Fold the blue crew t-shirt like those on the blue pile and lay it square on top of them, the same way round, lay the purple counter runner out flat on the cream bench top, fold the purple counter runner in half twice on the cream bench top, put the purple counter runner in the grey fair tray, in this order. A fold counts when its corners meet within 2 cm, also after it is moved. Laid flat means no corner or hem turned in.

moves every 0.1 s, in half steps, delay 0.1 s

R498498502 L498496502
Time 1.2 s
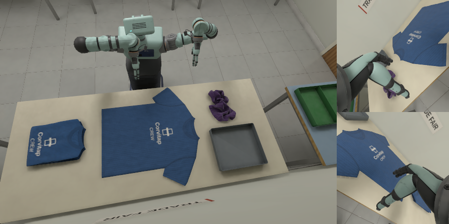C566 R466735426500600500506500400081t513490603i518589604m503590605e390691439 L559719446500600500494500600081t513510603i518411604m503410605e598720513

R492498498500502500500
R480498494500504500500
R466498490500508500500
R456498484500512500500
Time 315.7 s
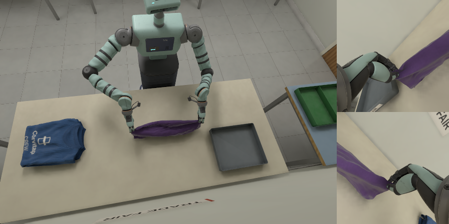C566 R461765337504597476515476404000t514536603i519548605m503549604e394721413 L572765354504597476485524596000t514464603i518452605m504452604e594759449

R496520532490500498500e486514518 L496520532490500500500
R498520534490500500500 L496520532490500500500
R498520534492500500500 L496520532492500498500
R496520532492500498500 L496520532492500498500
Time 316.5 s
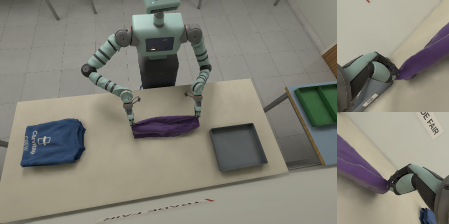C566 R459775350506593464514464408000t514536603i519547604m503549604e388729423 L570775367506593464486536592000t514464603i518452605m504452604e595767467

R496518528494500498500 L498518528492500500500e506506536
R496518530492500498500 L496520530492500500500e502508538
R496520530492500500500 L496520530494500498500e500510536
R496518528494500500500 L498520528494500498500e498508534
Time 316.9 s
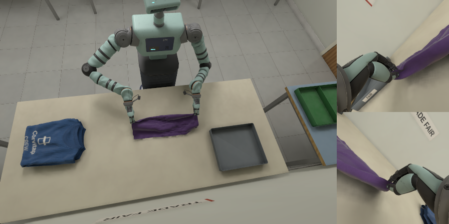C566 R458780356507591459514459410000t514536603i519547604m503549604e386734428 L569780373507591459486541590000t514464603i518452605m504452604e596769476

R496520526496500500500 L498520528e498508534
R496520528496500500500 L496518528496500500500e498506532
R498520528 L496520526498500500500
R498518526502500500500 L498520526502500500500
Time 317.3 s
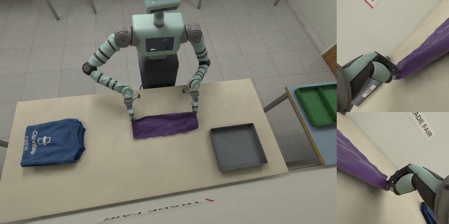C566 R457785361507590457514456411000t514536603i519547604m503549604e385737433 L568784378507590457486544589000t514464603i518452605m504452604e595770483

R496520526 L498520528
R496520528502500500500 L496520528502500502500
R496518530502500500500 L496520528
R496518528e496504510 L496518528502500500500
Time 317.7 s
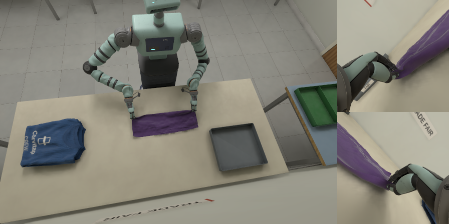C566 R456790367507591459514458410000t514536603i519547604m503549604e384739436 L568790384506591458486542590000t514464603i518452605m504452604e594771490

R498516526504500502500 L496516526504500500500
R498514526506500502500 L498514524506500500500
R498510522508500500500 L498510522508500500500
R498508518508500500500 L498508520508500502500
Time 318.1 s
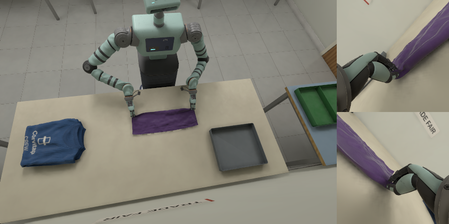C566 R455793372506592462514461409000t514536603i519547604m503549604e383740438 L567793389506592461486539591000t514464603i518452605m504452604e594772493

R498504514506500502500 L498504514508500502500
R498502510506500502500 L500502510
R500500506 L500500506502500500500
hold
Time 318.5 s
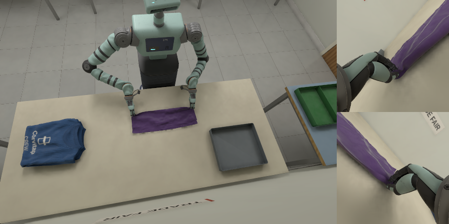C566 R455794375506594466515466407000t514536603i519547605m503549604e383739438 L567794392505594466486535593000t514464603i518452605m504452604e594771494

R500498502
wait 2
R500494500502500500500 L500492500502500500500
R500488500504500500500 L500488500504500500500
R500480498504500500500 L502482498504500502500
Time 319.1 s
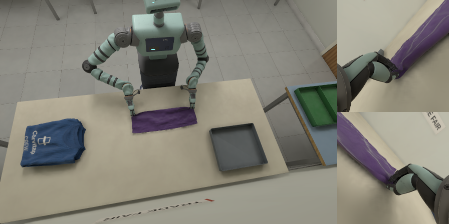C566 R455794375506594467515466407000t514536603i519547604m503549604e383739438 L567794392505594467486534593000t514464603i518452605m504452604e594772494

R502476498506500502500 L502476498506500502500e506496480
R502470498510500502500 L500470498510500500500e504496474
R502464496510500502500 L500466496510500500500e500498470
R502462496512500502500 L500462496512500502500e498500466
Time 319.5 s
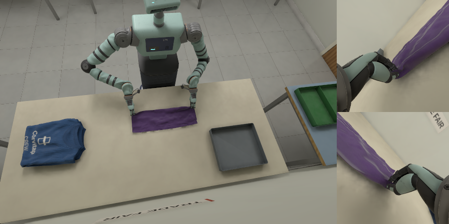C566 R455790374505596472515471405000t514536603i519548605m503549604e382735435 L567790391505596472485529595000t514464603i518452605m504452604e595771490

R500460498514500502500 L502460496514500502500
R500458498512500502500 L502458498512500502500
R500456498512500502500 L500458500512500502500
R500458500512500502500 L502458500512500502500
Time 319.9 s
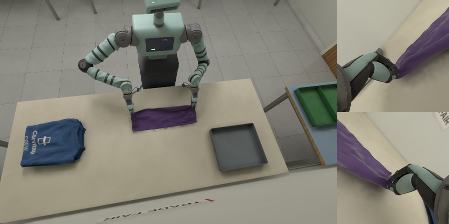C566 R455781373503598482515482403000t514536603i519548605m503549604e382727430 L567781390503598482485519597000t514464603i518452605m504452604e593771481

R500458502512500502500 L502458502512500502500
R500458502512500502500 L500458502512498502500
R500458504512500502500 L500458504512500502500
R500458504512500502500 L502458504512500500500
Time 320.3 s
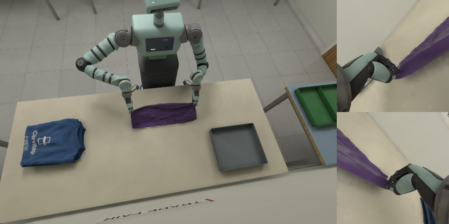C566 R455773373502599490516490402000t514536603i519548605m503549604e381721428 L567773390501599490484510598000t514464603i518452605m504452604e591771474

R498458504512500502500 L502460504512500500500
R500458504512500502500e502462486 L500460504514500502500
R500458502514502502500 L500460504514498502500
R500460502514500502500 L500462502514500502500e490484448
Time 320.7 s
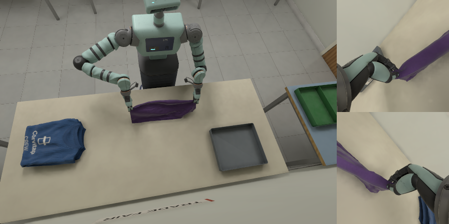C566 R455763374500600500515501401000t514536603i519548605m503549604e382712424 L567763391499600501485499599000t514464603i518452605m504452604e584770462

R500464502514500502500 L500464502514500502500e520472450
R500470502512500502500 L502468502512500500500e538464460
R502474502510500500500 L502474502510500500500
R502480502508500500500 L502480504508500502500
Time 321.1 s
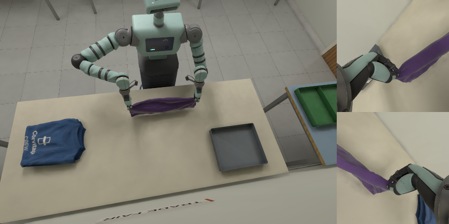C566 R455757374499599510515510402000t514536603i519548605m503549604e383707422 L567757391499599510485490598000t514464603i518452605m504452604e591763453

R502484502504500502500 L502484504506500502500
R500490502502500502500
hold
L500496502
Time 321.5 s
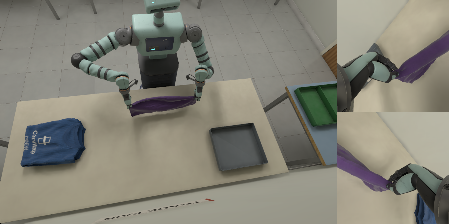C566 R455754375498599514515514402000t514536603i519548605m503549604e383706422 L567754392498599514485486598000t514464603i518452605m504452604e596758451

hold
hold
hold
hold
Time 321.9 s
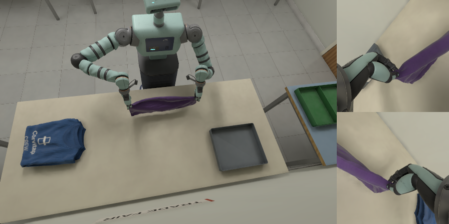C566 R455754374498599514515514402000t514536603i519548605m503549604e383706422 L567754392498599514485486598000t514464603i518452605m504452604e596758451

hold
hold
hold
hold
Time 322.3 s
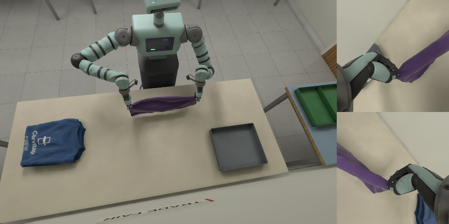C566 R455754374498599514515514402000t514536603i519548605m503549604e383706422 L567754392498599514485486598000t514464603i518452605m504452604e596758451

hold
hold
hold
hold
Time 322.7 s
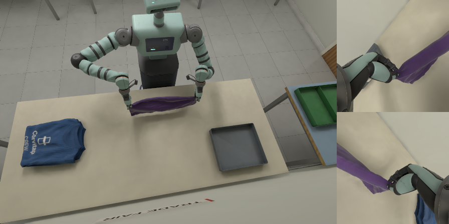C566 R455754374498599514515514402000t514536603i519548605m503549604e383706422 L567754392498599514485486598000t514464603i518452605m504452604e596758451

hold
hold
hold
hold
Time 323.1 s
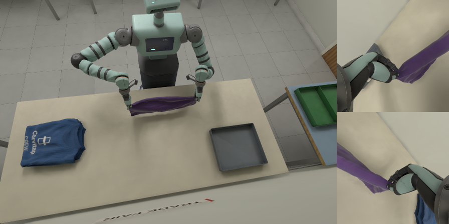C566 R455754374498599514515514402000t514536603i519548605m503549604e383706422 L567754392498599514485486598000t514464603i518452605m504452604e596758451

R502502502 L500502502e500500500
R502508500 L500508500e498504502
R500514498502500500500 L500514498502500500500
R500518496504500500500 L502518496504500500500e484512506
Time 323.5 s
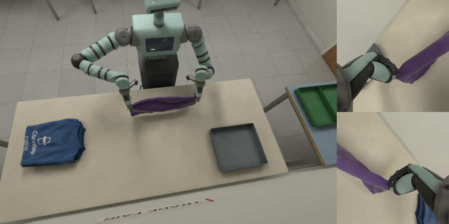C566 R455756374498599514515514402000t514536603i519548605m503549604e383707421 L567756391498599514485486598000t514464603i518452605m504452604e596759452

R502522494504500500500 L502522494e490510508
R502524490 L502524492504500500500e498506506
R504524486504500500500 L502522488504500502500e506498500
R504520482506500502500 L504520482504500502500e510490496
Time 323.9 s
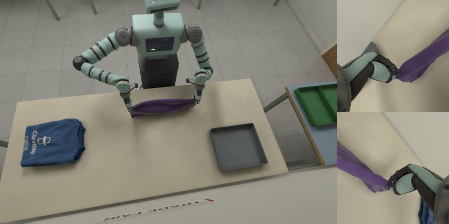C566 R455762372498599517515517403000t514536603i519548605m503549604e385711420 L567762389498598517485483597000t514464603i518452605m504452604e596760453

R504518480504500502500 L504518478504500500500e502492492
R504514476504500500500 L504514476504500500500
R504512474506500500500 L504512476504500502500
R504512474 L504512474504500502500
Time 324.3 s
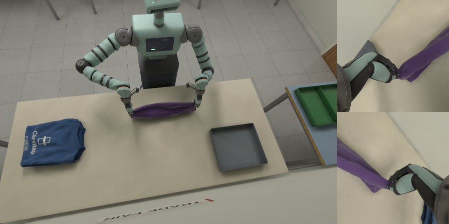C566 R456766367497598521515522404000t514536603i519548605m503549604e389714416 L568766384497598521485479597000t514464603i518452605m504452604e595759451

R504512472504500502500 L506512472506500500500
R504510470506500502500 L506510472506500500500
R506510470 L504510470504500500500
R506512472504500500500 L504512472504500500500
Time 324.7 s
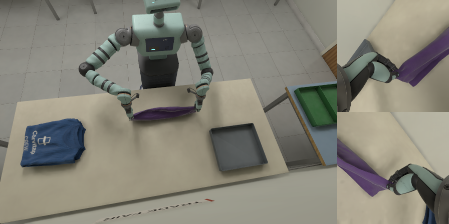C566 R457769360496597526515526405000t514536603i519548605m503549604e393717413 L569769377496597526485474595000t514464603i518452605m504452604e593757447

R504512474504500500500 L504510474
R504512474502500502500 L504512474502500502500
R504512474502500502500 L504512474504500502500
R504512476504500500500 L506512476504500500500
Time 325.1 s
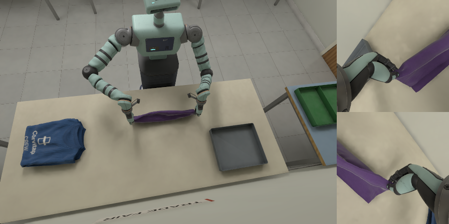C566 R458773354496596529515529405000t514536603i519548605m503549605e398719409 L570773371496596529485471595000t514464603i518452605m504452604e591755443

R504514476504500500500 L504514476504500500500
R504514476504500500500 L504514476
R504512480 L504512480502500500500
R504508484502500502500 L504510484502500500500
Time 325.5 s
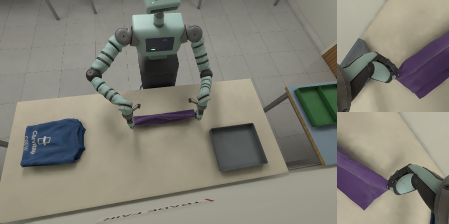C566 R459776349496595532515532407000t514536603i519548605m503549605e402721407 L571776366495595532485468594000t514464603i518452605m504452604e590753440

R502506488 L502506488502500502500
R502504492 L502502492
R502500498500500500500
hold
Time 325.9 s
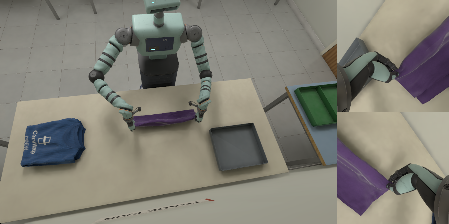C566 R459778345495594533515534407000t514536603i519548605m503549605e406722405 L571778362495594533486466593000t514464603i518452605m504452604e589752437

hold
hold
hold
hold
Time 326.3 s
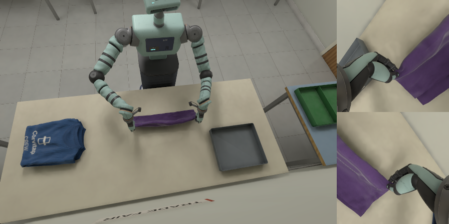C566 R459778345495594533515534407000t514536603i519548605m503549605e406722406 L571778362495594533486466593000t514464603i518452605m504452604e589752437

hold
hold
hold
R500500498 L500500500498500498500
R500504494 L500502498494500498500
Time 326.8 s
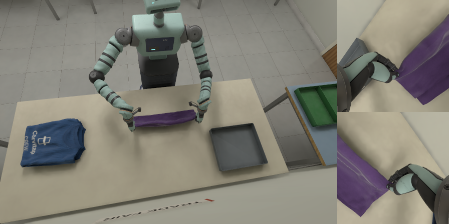C566 R459778345495594533515534407000t514536603i519548605m503549605e406722405 L571778362495594533486467593000t514464603i518452605m504452604e589752438

R502506492 L502506494490500500500
R504510488 L504510488488500498500
R504512486 L502512486486500498500
R502514484 L502514486484500498500
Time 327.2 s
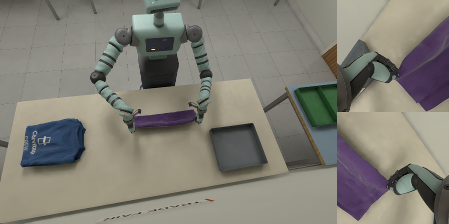C566 R460781342495594534515534407000t514537603i519548605m503549605e409724404 L572781359497596526485474595000t514464603i518452605m504452604e590753439

R502516484 L502514488484498498500
R502514484 L502514488484500498500
R504514486 L502514486484500498500
R502514486 L504516486484500498500
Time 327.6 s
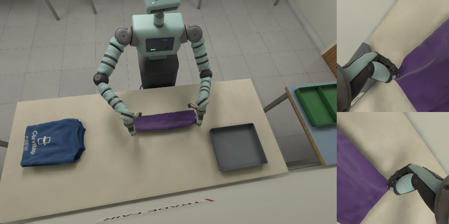C566 R460785338495594534515534407000t514537603i519548605m503549605e413726403 L572785356498599514485486598000t514464603i518452605m504452604e590755442

R502514486498500500500 L502516488484500498500
R502512486496500500500 L502514488482500498500
R504512486 L502512490482500498500
R502512488496500500500 L502512490484500498500
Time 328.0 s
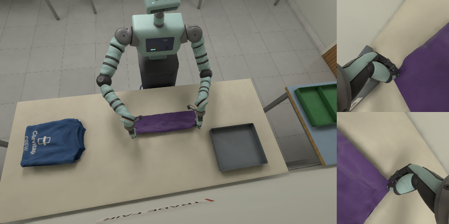C566 R461789335495594533515533407000t514537603i519548605m503549605e417728402 L573789352500600502484498599000t514464603i518452605m504452604e591757445

R502512488 L502512490486500498500
R502512490 L500512492486500498500
R502508494498500500500 L500508496490500498500
R500502496 L502504498492500500500
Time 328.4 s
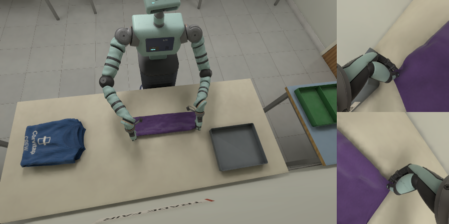C566 R462792332495595531515532406000t514537603i519548605m503549605e421729401 L573792349502600492484508598000t514464603i518452605m504452604e591759447

R500500500498502500500
L500498500
hold
R500496502
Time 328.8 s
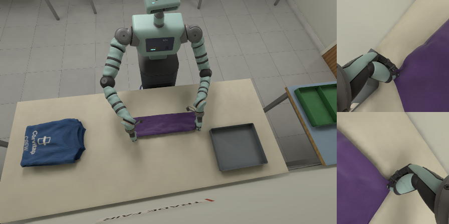C566 R462793331495595530514531406000t514537603i519548605m503549605e421729401 L574793348502599489484511598000t514464603i518452605m504452604e591759447

Rt501515493
R500496502496500498500t501514494i498489496 L500498500506500500500t501487494i499511495m500503499
R500498502492498498500t500513494 L500498498512500502500t501488495i499511496
R500498500490498498500t500509497i499492497m500496499 L500498498516500502500t500492497i499508497m500502500
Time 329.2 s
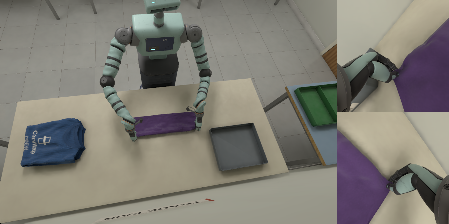C566 R462793331496596529514529405000t514536603i518548605m503549604e420730402 L574793348501600492484508598000t514464603i518452605m504452604e591758446

R500498500490500498500t499499500i500498499m501500500 L500500498516500502500t500501500i500502499m500499500
R500498502492500500500t499493501i500502500m500502500 L500498496514500502500t499507501i500498500m500497501
R500498502492500500500t499491501i500503500m500502500 L502496496512500502500t499509502i500497501m500497501
R500496496492500498500t499490502i500505501m500504501 L502496494t499510502i500495501m500496501
